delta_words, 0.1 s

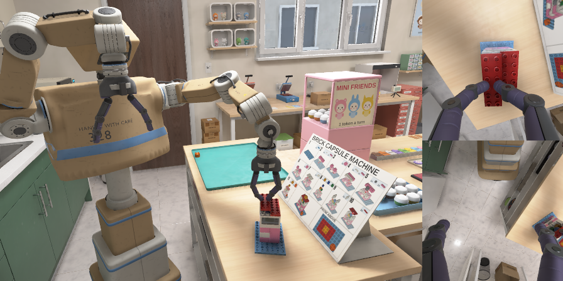R -242 210 708, 0 100 0, 80 0 60, 126, tips 0 -74 146, 0 74 147. L 158 479 794, 0 100 0, 99 0 -15, 6, tips 0 10 146, 0 -13 148. Base. Camera 629, -1 33 94, 100 4 0

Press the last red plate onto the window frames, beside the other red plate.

R right 0 tipaway 0 L right 0 close 6t500485492i500525487 B500500500
